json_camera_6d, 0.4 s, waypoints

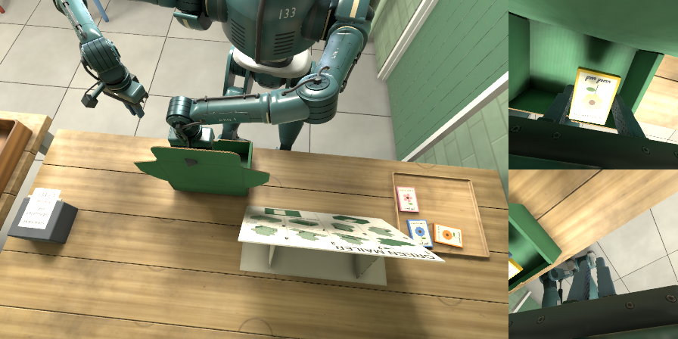R -342 -168 786, -2 40 91, -91 -39 15, 12. L -166 -44 804, -1 40 92, -100 -6 2, 57. Base. Camera 829, 2 -40 -91
{"right": {"position": [-0.342, -0.168, 0.786], "rotation": [-0.422, 0.826, -0.374, -0.906, -0.393, 0.155], "gripper": 0.012}, "left": {"position": [-0.166, -0.044, 0.804], "rotation": [-0.066, 0.914, -0.400, -0.998, -0.063, 0.022], "gripper": 0.057}, "base": [0.000, 0.000, 0.000]}

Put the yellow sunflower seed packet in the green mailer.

{"right": {"position": [-0.342, -0.167, 0.787], "rotation": [-0.422, 0.826, -0.374, -0.907, -0.393, 0.155], "gripper": 0.012}, "left": {"position": [-0.176, -0.015, 0.865], "rotation": [-0.074, 0.911, -0.407, -0.997, -0.071, 0.021], "gripper": 0.052}, "base": [0.000, 0.000, 0.000]}
